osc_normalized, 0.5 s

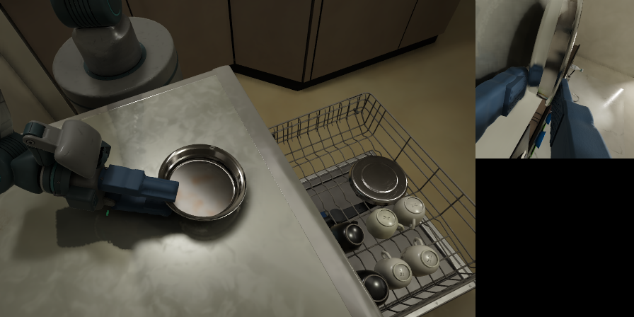R 587 32 705, 47 85 -25, 7 24 97, 32. Camera 857 65 1142, -54 16 -83, 38 92 -7

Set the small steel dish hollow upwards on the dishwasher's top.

[0.001, 0.002, -0.001, 0.000, 0.000, 0.000, -0.03]
